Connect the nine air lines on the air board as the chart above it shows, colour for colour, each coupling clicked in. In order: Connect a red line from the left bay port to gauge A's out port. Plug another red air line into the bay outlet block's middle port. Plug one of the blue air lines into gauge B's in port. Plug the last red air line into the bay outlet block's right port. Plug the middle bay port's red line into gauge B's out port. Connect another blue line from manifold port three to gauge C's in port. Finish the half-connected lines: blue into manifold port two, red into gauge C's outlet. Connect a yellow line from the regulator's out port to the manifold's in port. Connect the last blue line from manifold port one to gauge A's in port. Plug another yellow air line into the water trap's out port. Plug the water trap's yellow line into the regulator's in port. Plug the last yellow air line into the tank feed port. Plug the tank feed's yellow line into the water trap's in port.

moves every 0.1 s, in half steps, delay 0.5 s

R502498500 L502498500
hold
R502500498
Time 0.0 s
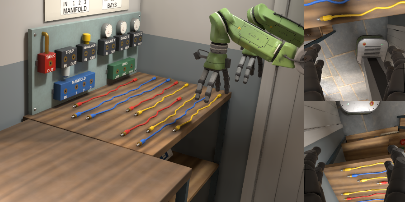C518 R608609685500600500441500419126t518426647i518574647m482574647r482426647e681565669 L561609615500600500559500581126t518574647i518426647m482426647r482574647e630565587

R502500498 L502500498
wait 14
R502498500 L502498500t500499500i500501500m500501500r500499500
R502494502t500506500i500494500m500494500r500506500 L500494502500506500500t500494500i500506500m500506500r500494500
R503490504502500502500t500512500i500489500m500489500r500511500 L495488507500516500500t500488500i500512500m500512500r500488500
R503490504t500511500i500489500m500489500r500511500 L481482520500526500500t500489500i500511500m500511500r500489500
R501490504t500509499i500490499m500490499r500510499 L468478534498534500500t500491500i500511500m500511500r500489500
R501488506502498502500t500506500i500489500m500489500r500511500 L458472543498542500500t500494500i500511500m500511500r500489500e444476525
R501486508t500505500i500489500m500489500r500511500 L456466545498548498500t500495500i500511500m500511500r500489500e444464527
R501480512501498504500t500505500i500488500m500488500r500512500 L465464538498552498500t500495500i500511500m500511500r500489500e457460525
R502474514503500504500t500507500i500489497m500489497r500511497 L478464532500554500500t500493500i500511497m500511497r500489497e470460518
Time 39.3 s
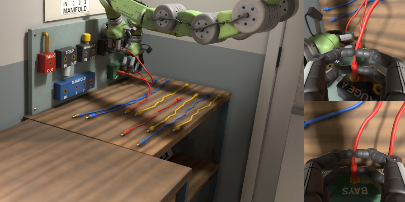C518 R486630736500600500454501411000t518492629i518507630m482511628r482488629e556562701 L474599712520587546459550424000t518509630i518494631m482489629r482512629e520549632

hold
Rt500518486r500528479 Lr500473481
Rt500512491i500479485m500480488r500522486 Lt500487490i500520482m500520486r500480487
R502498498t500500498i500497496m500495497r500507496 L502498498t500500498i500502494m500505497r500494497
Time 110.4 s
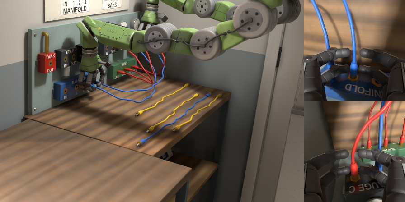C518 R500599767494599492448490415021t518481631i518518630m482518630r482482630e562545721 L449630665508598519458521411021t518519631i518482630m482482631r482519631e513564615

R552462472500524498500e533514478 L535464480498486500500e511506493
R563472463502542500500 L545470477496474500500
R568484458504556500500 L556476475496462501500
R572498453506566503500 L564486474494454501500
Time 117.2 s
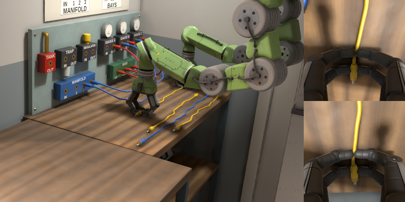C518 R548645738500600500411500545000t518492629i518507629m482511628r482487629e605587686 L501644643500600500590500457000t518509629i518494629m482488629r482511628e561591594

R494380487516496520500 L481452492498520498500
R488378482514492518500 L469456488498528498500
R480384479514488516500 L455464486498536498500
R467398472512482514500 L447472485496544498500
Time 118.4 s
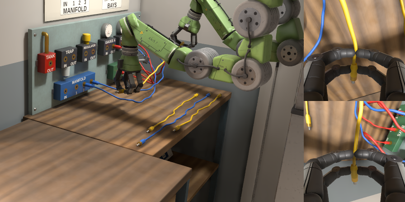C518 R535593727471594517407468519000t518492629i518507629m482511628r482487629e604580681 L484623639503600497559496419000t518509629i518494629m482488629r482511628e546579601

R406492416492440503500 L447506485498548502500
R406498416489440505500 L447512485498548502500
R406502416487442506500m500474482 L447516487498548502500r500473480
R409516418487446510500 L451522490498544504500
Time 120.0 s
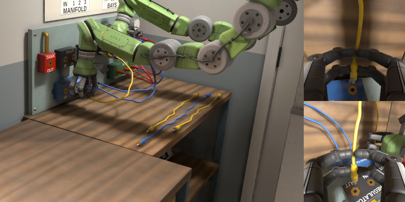C518 R465599671477587456462451422000t518491630i518507629m482511628r482487629e553563682 L445630632496599490455490411000t518509630i518494629m482488629r482511629e518576607

hold
hold
R506500501
hold
R504498500
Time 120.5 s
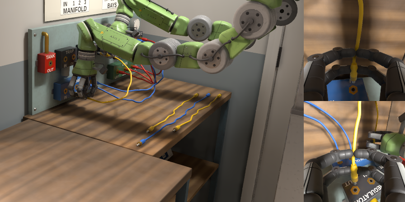C518 R464599671476587456463450422000t518491630i518507629m482511628r482487629e552563683 L444630633496599490455489411000t518509630i518494629m482488629r482511629e518576607

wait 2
R492498503498502498500 L493496505500496500500e489476507
R481496506499504496500 L485494510500494500500
R481494508 L482494512
R487498506 L487498508
R489496507 L489496507
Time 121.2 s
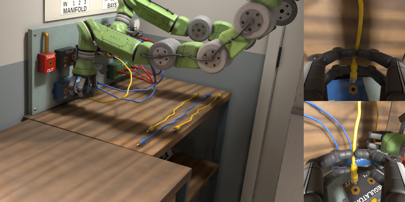C518 R464599671476587456463450422000t518491630i518507629m482511628r482487629e553564683 L444630633496599490455489411000t518509630i518494629m482488629r482511629e518576607

R491496507 L491496505502500502500
hold
L500496502
hold
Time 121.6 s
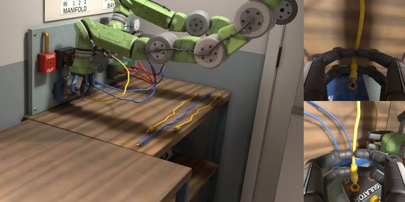C518 R460599672477587456460450423000t518491630i518507629m482511628r482487629e549558684 L441630634496599490457490410000t518509630i518494629m482488629r482511629e514570609

hold
R493496505 L493496505e489470507
R485494508 L485496508
R478494511 L478494511
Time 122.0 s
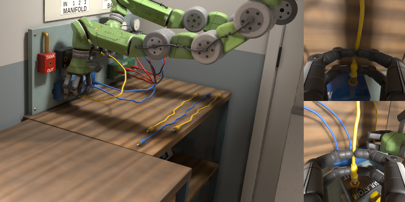C518 R458599674477587456460450423000t518491630i518507629m482510628r482487629e547555684 L439630636496599491457490410000t518509630i518494629m482488629r482511629e512568610

R478496511r500529479 L478494513m500528479
R480492512 L478492511
Li500527478
R493496507 L489494507
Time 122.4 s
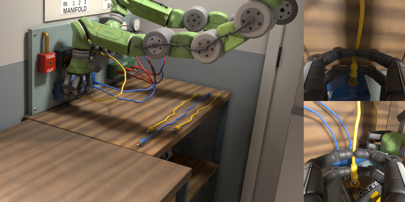C518 R457598674477587456460450423000t518491630i518507629m482510628r482487629e546552685 L438630636496599491457490410000t518509630i518494629m482488629r482511629e510564610

R496498503 L493496505
R502500500 L500498502
R508500499m500474481 L504498499
R508500499 L506498499
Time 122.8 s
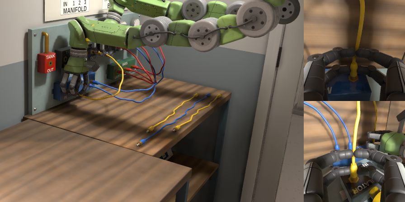C518 R455598675478587456460450423000t518491630i518507629m482510628r482487629e543545686 L436630637496599490457489410000t518509630i518494629m482488629r482511629e507558612

Ri500472477e500492500
R502498500 L500498502
R500498502 L498496502
L498496504
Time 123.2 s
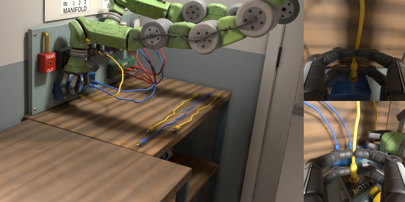C518 R455598675477587456460450423000t518491630i518507629m482510628r482487629e544549685 L436630637495599491457490410000t518509630i518494629m482488629r482511629e509561611

Rm500474480
hold
hold
Rt501517487i500475480m500476483r500526481 Lt501483488i500524481m500526482r500476483
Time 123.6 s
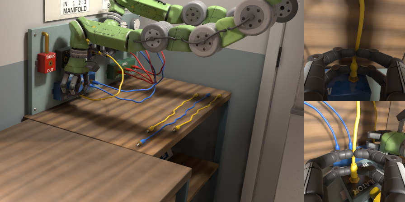C518 R455598675477587456460450423000t518491630i518507629m482510628r482487629e545549685 L436630637495599491457490410000t518509630i518494629m482488629r482511629e510561611

Rt500507493i500488491m500488492r500515491 L500496500t501493494i500511491m500514491r500487492
R502500500t500494499i500505499m500503500r500500499 Lt500505500i500494500m500499500r500502500
Rt500490500i500512501m500508502r500494501 Lt500510501i500487502m500493502r500508502
Rt500490501i500514502m500509502r500493501 Lt500510501i500485502m500493501r500508502
R504498500i500509502m500508502r500494501 Lt500506501m500493501r500507502
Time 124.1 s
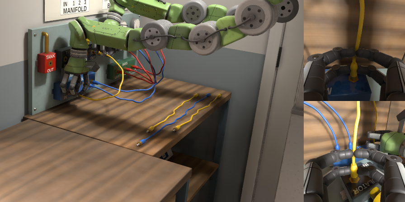C518 R455598675477587456461450423000t518491630i518507629m482510628r482487629e545548685 L436630637495599491457490410000t518509630i518494629m482488629r482511629e509561611

R506492501t500498501i500503501m500503501r500498501 L506494499i500496500m500498500r500503500
R510486503 L510488499t500499500i500501500r500500499
R520480504t500501500m500499500r500501500 L519480496t500499500r500499500
R530472506 L527474491500498500500i500501500m500501500e515524494
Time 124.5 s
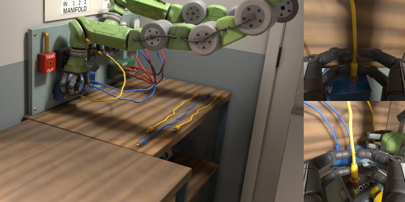C518 R455599675477587456460450423018t518482630i518516630m482517630r482483630e545549685 L436630637495599491457490410018t519518630i518484630m482483631r482517630e509561611

R543464509500506498500 L528468487500494500500
R559460513502514496500 L526466485500490500500
R576466520507526495500 L533466478500482498500
R592474525509536491500 L542466467500474498500
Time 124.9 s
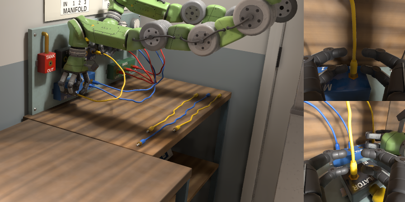C518 R455596676477587456460450423023t518480631i518519631m482520631r482480631e546549686 L436628637495599491457490410022t518519631i518481631m482480631r482519630e510562611

R605488533512548487500 L550470456502464498500
R610502540514554484500 L553476448504456499500
R610512542512556481500 L554486442504448499500
R607518544510558481500e574526487 L554494440502444496500e519504480
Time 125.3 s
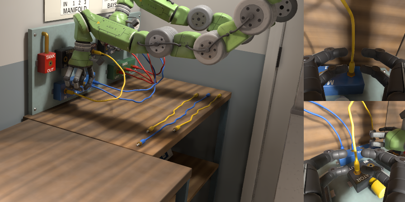C518 R465589678474588460454452425022t518481631i518519631m482520631r482481631e552554685 L441622634495599491463490408022t518519631i518481631m482481631r482519631e514566609

R607524544508560483500e572536489 L554500438502444496500
R609530544506560485500e570546489 L554504438504444500500
R609534544505560489500e568556488 L556512438504444500500e555500460
R609538546505560493500e574552489 L556518438504444499500
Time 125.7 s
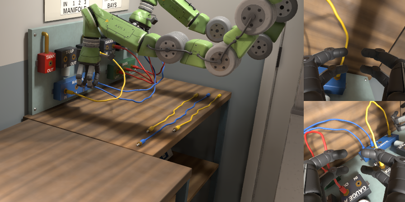C518 R490588687470593481422464448022t518481631i518519631m482520631r482481631e575564681 L453616623498600493496493400022t518519631i518481631m482481631r482519631e525569600

R607544544503558494500 L556526438504442499500
R603554543499556492500 L554534440502444500500
R590566539494550485500 L552536442502446500500
R576580534491542477500e525504495 L549538446502450500500e545560477
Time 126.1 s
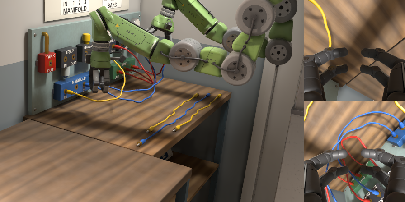C518 R513594697473596498405473486022t518481631i518519631m482520631r482481631e592575678 L464617610500600496536496407022t518519631i518481631m482481631r482519631e536572591

R557588525489532474500e512500499 L542534453500456500500e538562483
R538584519491522479500 L533532462500464500500
R523562511494512483500 L524522473500474500500
R514542504496506487500 L518514482500484500500
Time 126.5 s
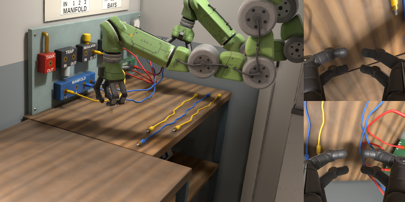C518 R535605706480598507406479525022t518481631i518519631m482520631r482481631e609582674 L475624597500600499571499430022t518519631i518481631m482481631r482519631e550575584

R508520501497504494500 L511504489
L504500497500498500500
hold
hold
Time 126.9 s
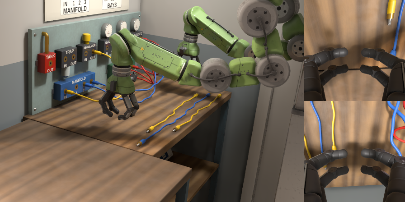C518 R544623710497600501410496543022t518481631i518519631m482520631r482481631e611584674 L482630588500600500588500452022t518519631i518481631m482481631r482519631e557584581

hold
hold
R500500500
hold
